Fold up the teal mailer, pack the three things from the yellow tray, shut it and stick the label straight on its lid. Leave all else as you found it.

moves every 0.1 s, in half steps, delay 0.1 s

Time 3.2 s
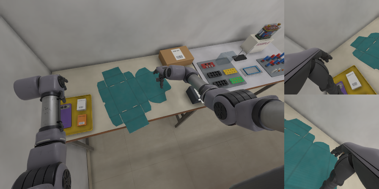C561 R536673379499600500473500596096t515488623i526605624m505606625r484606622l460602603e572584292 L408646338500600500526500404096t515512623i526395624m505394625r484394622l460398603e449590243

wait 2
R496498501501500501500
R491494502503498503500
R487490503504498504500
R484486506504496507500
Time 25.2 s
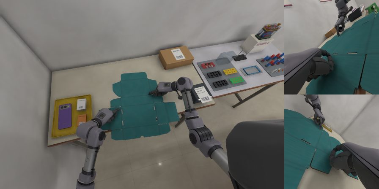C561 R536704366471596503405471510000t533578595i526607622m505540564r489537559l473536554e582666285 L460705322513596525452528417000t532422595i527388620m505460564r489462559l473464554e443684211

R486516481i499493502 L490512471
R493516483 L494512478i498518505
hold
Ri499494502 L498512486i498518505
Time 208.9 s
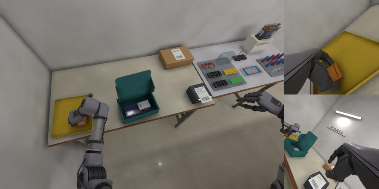C561 R630639323454579540441439552010t515529625i522564626m505544574r489540566l473538559e661661226 L416698319500600500599500517051t515487624i523421625m505421625r486420621l465421609e458655242

Lt500499500i500501500m500501500r500505500l501504500
Lt500493500i500501500r500505500
Lt500486498i500503499m500500499r500501500
L500498500t500485498i500506499m500503499r500501500
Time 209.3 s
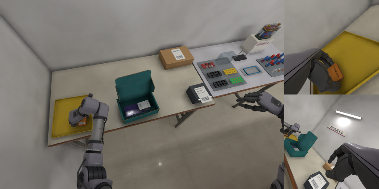C561 R630639323454579540441439552010t515529625i522564626m505544574r489540566l473538559e661661226 L415698319500600500599500517050t515488625i523423625m505423626r487425622l466426609e458654242

L500486500t500487498
L500470500t500487498i499509499m500506499l500502500
L500450500
L500436500i499508499m500505499r500503499
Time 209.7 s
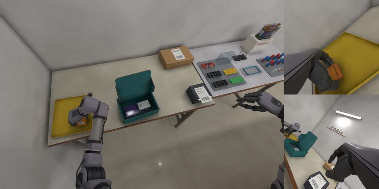C561 R630639323454579540441439552010t515529625i522564626m505544574r489540566l473538559e661661226 L416694319500600500599500517047t515485624i523423625m505423625r487423622l466427609e456653242

L501438501
L501446501
L500468500
hold
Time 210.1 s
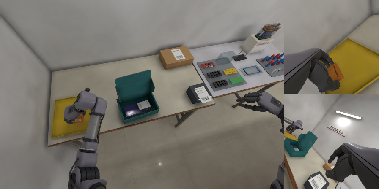C561 R630639323454579540441439552010t515529625i522564626m505544574r489540566l473538559e661661226 L416681319499600500599501517047t515485624i523424625m505424625r487424621l467428609e452649242

hold
hold
L524496497500512506500
L547492493501526513500
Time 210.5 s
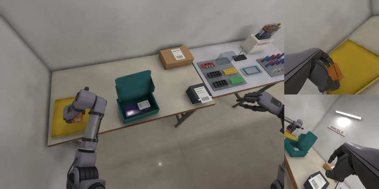C561 R630639323454579540441439552010t515529625i522564626m505544574r489540566l473538559e661661226 L416680319499600500599501516047t515485624i523424625m505424625r487424621l467428609e451648242

L559492488500532516500
L560492490502532517500
L557490492503532516500
L560490492502534514500t502486498r500502500
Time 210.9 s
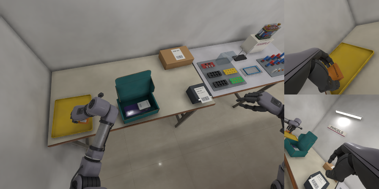C561 R630639323454579540441439552010t515529625i522564626m505544574r489540566l473538559e661661226 L429678317487599503599514492047t515485624i523424625m505424625r487424621l467428609e453653235

L559492491502532514500
L560492490502532514500
L564494488502532511500
L569494490501534507500
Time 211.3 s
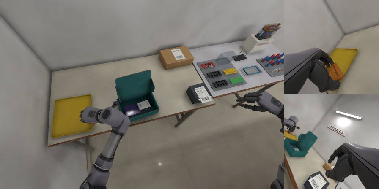C561 R630639323454579540441439552010t515529625i522564626m505544574r489540566l473538559e661661226 L442676315477597509591525468047t516485624i523424625m505424625r487424622l467428609e459660227

L574496490500536503500
L580498491499536499500
L584498490497536497500
L583496491497536497500
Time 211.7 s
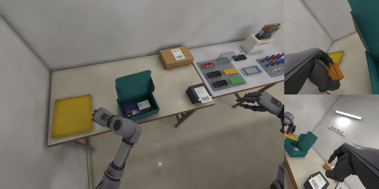C561 R630639323454579540441439552010t515529625i522564626m505544574r489540566l473538559e661661226 L459675313478597515579526444047t516485624i523424625m505424625r487424622l467428609e469668220

L582498499497536497500
L582498508496534496500
L585500524495534494500
L585502539493536493500
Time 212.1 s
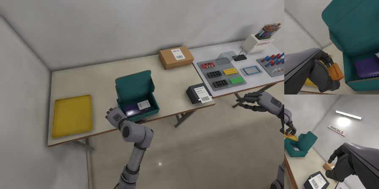C561 R630639323454579540441439552010t515529625i522564626m505544574r489540566l473538559e661661226 L477674314485597517562523425047t516485624i523424625m505424625r487424622l467428609e487675218

L576502553489534491500t500487498
L563504562485532492500
L541508573481528490500
L521518578479520489500
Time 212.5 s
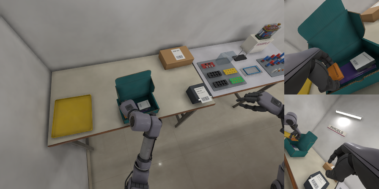C561 R630639323454579540441439552010t515529625i522564626m505544574r489540566l473538559e661661226 L493675326494599510541511410047t515485624i523424625m505424625r487424622l467428609e503677230

L505540557485512492500
L501562528492506497500
L501572507496502498500
L500566500
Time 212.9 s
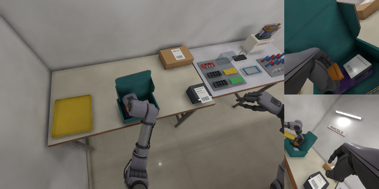C561 R630639323454579540441439552010t515529625i522564626m505544574r489540566l473538559e661661226 L495685336500600500534500406047t515485624i523424625m505424625r487424622l467428609e501674241

L497548500
L499534499
L499518499
hold
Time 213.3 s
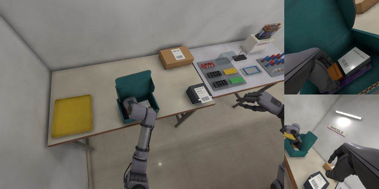C561 R630639323454579540441439552010t515529625i522564626m505544574r489540566l473538559e661661226 L495695336500600500534500406047t515485624i523424625m505424625r487424622l467428609e501675237

hold
hold
Lt500490499i500505499m500503499
Lt500497500i500502500m500501500r500501500
L500500500t500501500i500499500m500499500r500499500
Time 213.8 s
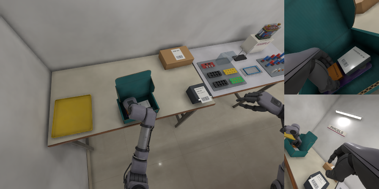C561 R630639323454579540441439552010t515529625i522564626m505544574r489540566l473538559e661661226 L495695336500600500534500406047t515486624i523423625m505424625r487424622l467428609e501675237

Ll500499500
Li500499500m500499500r500499500l500498500
Lt500501500i500499500m500499500r500499500
Lt500503500i500497500m500497500r500497500l499496500
Lt500505500i501494500m500494500r499493500l499493500
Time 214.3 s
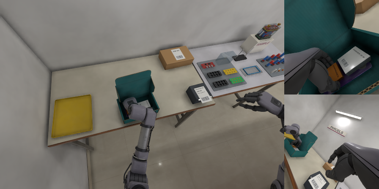C561 R630639323454579540441439552010t515529625i522564626m505544574r489540566l473538559e661661226 L495695336500600500534500406052t515488624i523421625m505422625r486422622l466426609e501675237

Lt500503500l499493500
Lt500501500i500497500l498493500
L500498500t500499500
L500482500
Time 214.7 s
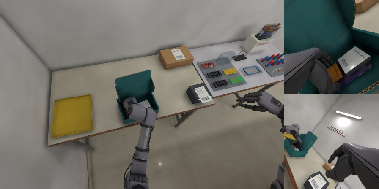C561 R630639323454579540441439552010t515529625i522564626m505544574r489540566l473538559e661661226 L495695336500600500534500406060t515491624i524416625m505416625r486416622l464417609e501675237

L500464500l500499500
L500448500
L500438500
L503426497504500502500
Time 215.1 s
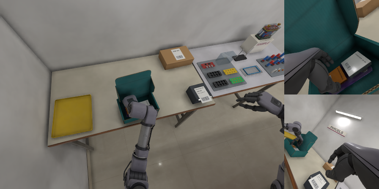C561 R630639323454579540441439552010t515529625i522564626m505544574r489540566l473538559e661661226 L495686336500600500534500406060t515491624i524416625m505416625r486416622l464416609e501674239

L507416493510500505500
L515416484519500507500
L521414479526500509500
L523416477529500509500
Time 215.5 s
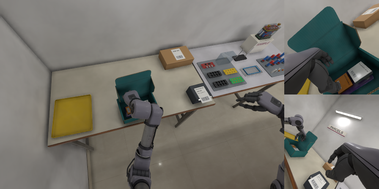C561 R630639323454579540441439552010t515529625i522564626m505544574r489540566l473538559e661661226 L497668334496599511534512407060t515491624i524416625m505416625r486416622l464416609e505673243

L522410483531500510500
L519406494528500510500
L515406505524500509500
L514406509521500508500
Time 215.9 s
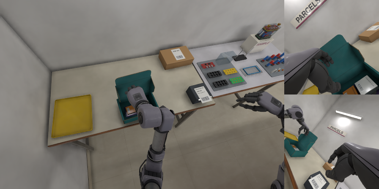C561 R630639323454579540441439552010t515529625i522564626m505544574r489540566l473538559e661661226 L502647332488594532532534412060t515491624i524416625m505416625r486416622l464416609e519673243

L514412509521500508500
L512424508518500505500
L507446505512500505500
L503468503
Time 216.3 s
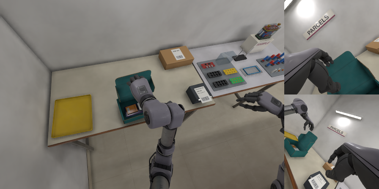C561 R630639323454579540441439552010t515529625i522564626m505544574r489540566l473538559e661661226 L504629335484588545530548418060t515491624i524416625m505416625r486416622l464416609e530667252

hold
hold
hold
hold
Lt516491501i501490499m500496501r500499500
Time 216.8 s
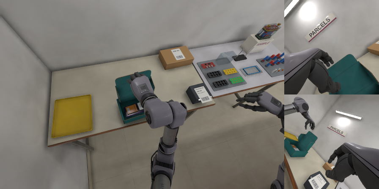C561 R630639323454579540441439552010t515529625i522564626m505544574r489540566l473538559e661661226 L504627335483587547529550418060t515491624i524416625m505416625r486416622l464416609e532665254

Lt541471495i503472494m500483502r499489500l499497499
Lt552448479i505455483m500456495r497469496l497487495
Lt536433461i505459479m500441479r495451484l495476489
Lt497432456i503475483m500459481r496459481l494472483
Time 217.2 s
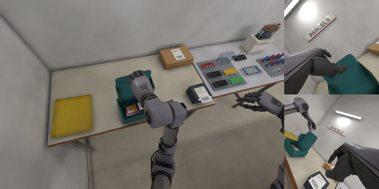C561 R630639323454579540441439552010t515529625i522564626m505544574r489540566l473538559e661661226 L504627335483587547529550418057t567452612i528378615m505382625r484393620l462407606e532665254

Lt482456470i501490491r498479486l495477481
Lt483480488i501492492m500491492r499490491
Lt492495498m500493493r499493493l499494493
L498504504t494497499
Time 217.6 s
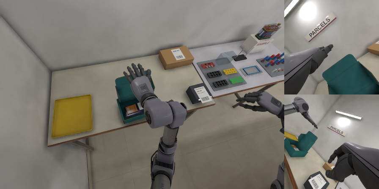C561 R630639323454579540441439552010t515529625i522564626m505544574r489540566l473538559e661661226 L504627335483587547529550418029t558397575i530359599m505349605r480359601l456379586e532665254

L493520517500506500500
L487538530499512499500t499500500
L482548537497514500500t502501500
L483550539497516500500
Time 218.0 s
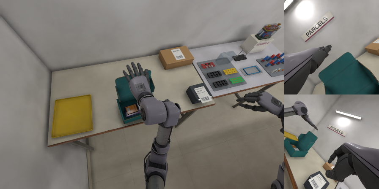C561 R630639323454579540441439552010t515529625i522564626m505544574r489540566l473538559e661661226 L502633340486587547525549416029t553395574i530357597m505347602r480355598l456378585e524668253

L486550539497516497500
L487550530499514499500
L494546508
L505538485
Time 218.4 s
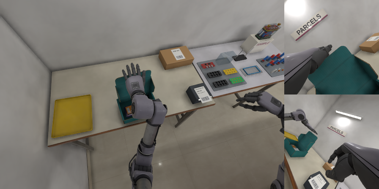C561 R630639323454579540441439552010t515529625i522564626m505544574r489540566l473538559e661661226 L499644347491588546516547413030t555396574i530357597m505347602r480355598l456378585e507671249

L511536477506502500500
L510536475511502504500
L507534475518500505500l500501501
L509538474521500508500i500501501l500501501
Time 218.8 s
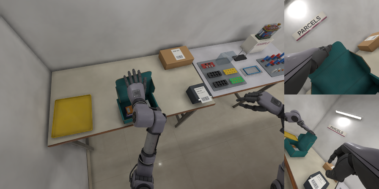C561 R630639323454579540441439552010t515529625i522564626m505544574r489540566l473538559e661661226 L501650342489585552514553417030t555396574i531355595m505347602r480355597l455376582e508675238

L510546472519500507500l501503504
L509552476518500505500
L507558483514498504500l501505507
L504566489510500502500m500502503r500504504l501506508
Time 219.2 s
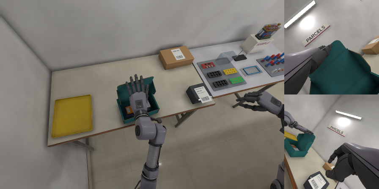C561 R630639324454579540441439552010t515529625i522564626m505544574r489540566l473538559e661661226 L503655338483571568509570429033t555396574i531352591m505344599r480352593l455373579e512679220

L502572496506500500500i499507509m500503504l502507510
L499574501503500500500i499508510m500504505
L500554506i499507508m500503503r500502503
L497546508m500501501r500499500l501505506
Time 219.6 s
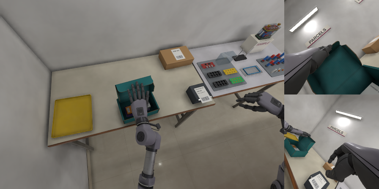C561 R630639323454579540441439552010t515529625i522564626m505544574r489540566l473538559e661661226 L503667337480565573507576435029t555396574i530357597m505347602r480356598l456377585e508679210

L495534510503500497500m500499499
L495526512507498499500
L495522512508498501500i500502502l501503502
L495520515511498501500i500501501
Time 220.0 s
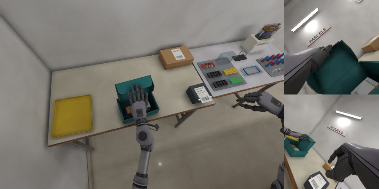C561 R630639323454579540441439552010t515529625i522564626m505544574r489540566l473538559e661661226 L503673339480562576507578438028t555396574i530359599m505346602r480355598l456380588e502678209

L494524521517496504500
L494526524522494504500l500501500
L497518518515498502500i500500501l500500499
L498508510506500500500i500500501l500499499
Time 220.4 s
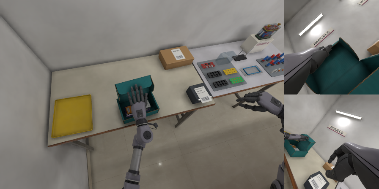C561 R630639323454579540441439552010t515529625i522564626m505544574r489540566l473538559e661661226 L502677343475550583506586450029t555396574i530358598m505346602r480355598l456381588e494677212

Li500501501l500499499
Li500501501r500499499l500499500
Lr500501500
Li500501501r500501500l500499499
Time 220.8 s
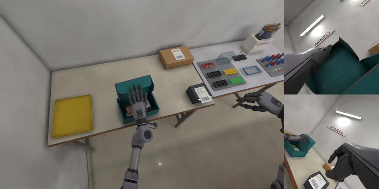C561 R630639323454579540441439552010t515529625i522564626m505544574r489540566l473538559e661661226 L501677343475549584506587451030t555396574i530357598m505346602r480354597l456380587e492677214

Ll500499498
Li500502501
Li500501500l500499499
Li500500499l500500501
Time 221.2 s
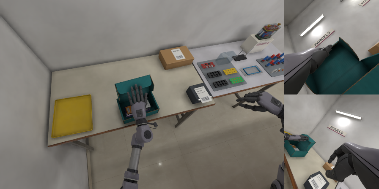C561 R630639323454579540441439552010t515529625i522564626m505544574r489540566l473538559e661661226 L501677343475549584506587451029t555396574i530358599m505346602r480356597l456379585e492677214

Li500500498l500500501
L500494497496500498500i500500498l500499500
L502480490489502496500i500499497
L504470483483502496500i500498496
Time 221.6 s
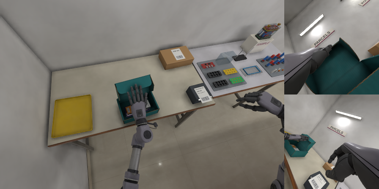C561 R630639323454579540441439552010t515529625i522564626m505544574r489540566l473538559e661661226 L502676343476551583507586449029t555396574i530358599m505346602r480356597l456377585e493677213

L503464482482504497500i500497494l500499499
L501462483482502497500i500497493
L502460485480502496500i500496493
L504458486481502493500i500499496l500501501
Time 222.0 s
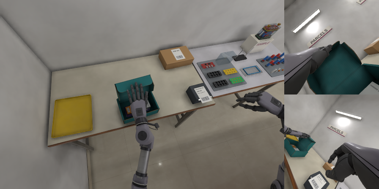C561 R630639323454579540441439552010t515529625i522564626m505544574r489540566l473538559e661661226 L502668338480562576508578438030t555396574i531355595m505346602r480356597l455376584e501678210

L505458490481500493500i500502503
L503454492479500494500
L503452495479500494500i500501503l500501501
L503446495480500496500i500501502
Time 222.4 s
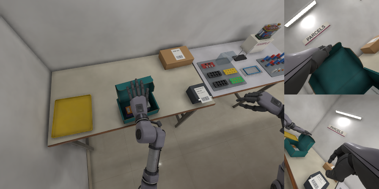C561 R630639323454579540441439552010t515529625i522564626m505544574r489540566l473538559e661661226 L503659336485574566511568427030t555396574i530356595m505346602r480356597l456377585e512679215

L503436495483500496500
L503432492488500495500
L502442493
L500458494
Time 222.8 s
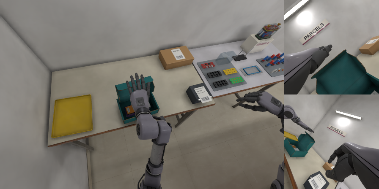C561 R630639323454579540441439552010t515529625i522564626m505544574r489540566l473538559e661661226 L504645334488581558513559420030t555396574i530357597m505346602r480356597l456378586e517677228

L499480496
hold
hold
hold
B501498506
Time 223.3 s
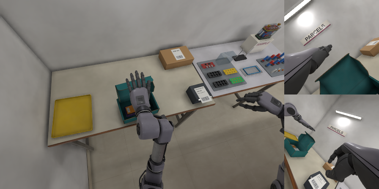C561 R630639323454579540441439552010t515529625i522564626m505544574r489540566l473538559e661661226 L504641333488581557513559420030t555396574i530357597m505346602r480356597l456378586e519676233

B503493516
L501500501 B506488528
B509483540
B511479550
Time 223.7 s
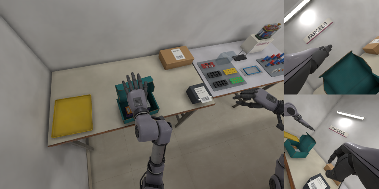C561 R626639328451579537438439548010t515529625i522564626m505544574r489540566l473538559e663661232 L500641331484581557518559421030t555396574i530357597m505346602r480356597l456378586e520676231

B513475559
L500500500499500501500 B515472566
B516470572
B517469576
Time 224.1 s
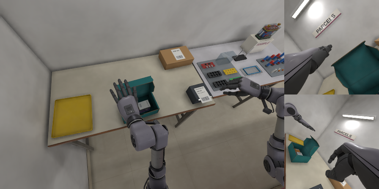C561 R612639342445579528430439536010t515529625i522564626m505544574r489540566l473538559e666661253 L487641321474581552532558425030t555396574i530357597m505346602r480356597l456378586e525676228

B517469575
B517469575
L501500501 B517471571
B515473566
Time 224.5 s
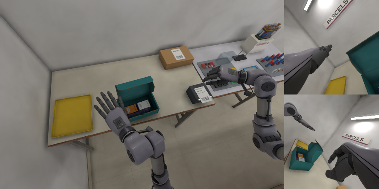C561 R591639355440579514423439519010t515529625i522564626m505544574r489540566l473538559e664661280 L475641305463581545549558435030t555396574i530357597m505346602r480356597l456378586e533676223

B514475560
B511479551
B509483541
B506487531
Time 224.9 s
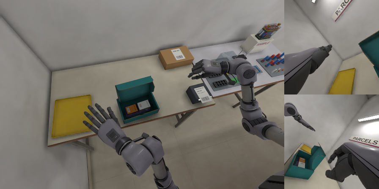C561 R573639362439579504421439505010t515529625i522564626m505544574r489540566l473538559e658661302 L467641293455581538559558444030t555396574i530357597m505346602r480356597l456378586e540676222

B504493518
hold
hold
hold
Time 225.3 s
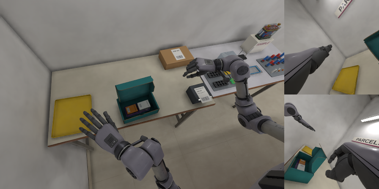C561 R568639363439579501421439501010t515529625i522564626m505544574r489540566l473538559e655661309 L466641289453581535562558447030t555396574i530357597m505346602r480356597l456378586e542676222

hold
hold
hold
hold
R500506500 L500506500
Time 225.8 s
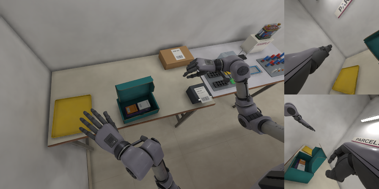C561 R568639363439579501421439501010t515529625i522564626m505544574r489540566l473538559e655661309 L466641289453581535562558447030t555396574i530357597m505346602r480356597l456378586e542676222

R500516500e500516500 L500516500e500516500
R500526500e500528503 L500526500e498528504
R500524500e500528503 L500524500e498528504
R500510500 L500510500e499514501
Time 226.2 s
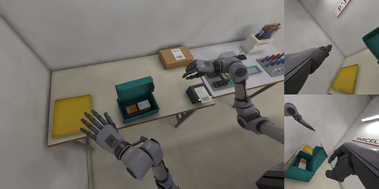C561 R568643363439579501421439501010t515529625i522564626m505544574r489540566l473538559e655665309 L466645289454581535562558447030t555396574i530357597m505346602r480356597l456378586e542679222

R500502500
hold
hold
hold
hold
